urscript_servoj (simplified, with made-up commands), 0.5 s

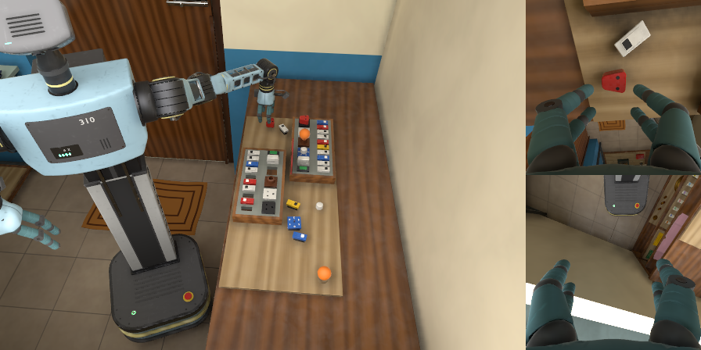R joints 127 44 -101 115 -60 93 159, 379 -130 428, 0 0 -100, 0 100 0, 112, tips 19 -66 131, 19 66 131, -19 66 131, -19 -66 131. L joints -54 17 97 53 -128 83 -138, -257 618 72, 0 0 -100, 88 -47 0, 52, tips 19 34 131, 19 -34 131, -19 -34 131, -19 34 131. Torso joints 806. Base. Camera 926 226 1132, -62 20 -76, 30 95 0
right: servoj([2.2088, 0.7603, -1.7664, 2.0014, -1.0514, 1.6148, 2.7780])
right: rq_move(0)
right: set_thumb([0.019, -0.066, 0.131])
right: set_index([0.019, 0.066, 0.131])
right: set_middle([-0.019, 0.066, 0.131])
right: set_ring([-0.019, -0.066, 0.131])
left: servoj([-0.9393, 0.3016, 1.6863, 0.9213, -2.2353, 1.4462, -2.4026])
left: rq_move(137)
left: set_thumb([0.019, 0.034, 0.131])
left: set_index([0.019, -0.034, 0.131])
left: set_middle([-0.019, -0.034, 0.131])
left: set_ring([-0.019, 0.034, 0.131])
set_torso([0.806])
set_base([0.000, 0.000, 0.0000])

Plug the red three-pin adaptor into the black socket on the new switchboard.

left: servoj([-0.9022, 0.3388, 1.6472, 0.7954, -2.2345, 1.3456, -2.4404])
left: rq_move(167)
left: set_thumb([0.019, 0.025, 0.131])
left: set_index([0.019, -0.025, 0.131])
left: set_middle([-0.019, -0.025, 0.131])
left: set_ring([-0.019, 0.025, 0.131])
set_base([0.000, 0.000, -0.0001])
